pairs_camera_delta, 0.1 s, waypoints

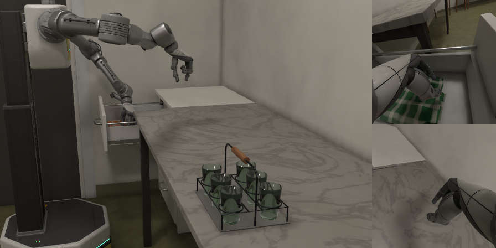R -18 -208 1883, 0 96 26, 85 -14 51, 17, tips 15 27 134, 16 74 136, 7 47 80, -11 43 71. L -358 23 2406, -27 96 10, -68 -27 68, 16, tips 15 -28 134, 16 -73 136, 7 -47 80, -11 -44 71. Base. Camera 1319, 0 -96 -26

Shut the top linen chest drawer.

R: position x=+0 y=-1 z=+0 grip=+1 thumb thumb_x=+0 thumb_y=+0 thumb_z=+0 index index_x=+0 index_y=+1 index_z=+0 middle middle_x=+0 middle_y=+0 middle_z=+0 ring ring_x=+0 ring_y=+0 ring_z=+0 | L: position x=+7 y=-37 z=+10 rotation rx=+5.9 ry=-3.7 rz=+0.3 grip=-1 thumb thumb_x=+0 thumb_y=+0 thumb_z=+0 index index_x=+0 index_y=+1 index_z=+0 middle middle_x=+0 middle_y=+0 middle_z=+0 ring ring_x=+0 ring_y=+0 ring_z=+0 | base forward=-1 left=+1 turn_left=+0.0
